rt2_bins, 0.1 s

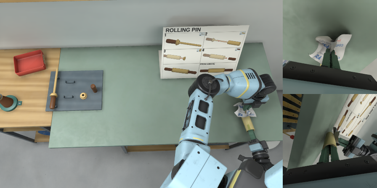R 450 83 42, 71 68 -19, -31 55 77, 7. L 528 154 55, -14 -14 -98, 69 -73 1, 3. Base. Camera -76 362 1097, 29 23 -93, 63 -78 0

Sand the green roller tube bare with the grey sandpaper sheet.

0 128 128 128 129 130 128 204 117 117 131 128 128 128 241 128 128 128
